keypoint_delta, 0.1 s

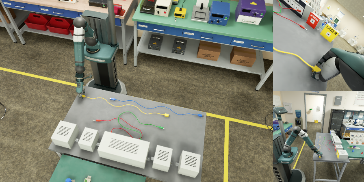R -450 1502 1111, 10 99 -3, -25 0 -97, 10, tips 15 29 125, 15 65 126, 6 44 75. Base. Camera 2369, 0 79 61, 100 0 0

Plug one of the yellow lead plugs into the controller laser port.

R500500500499500495501500504t500501500i500498500m500500500 B500500500
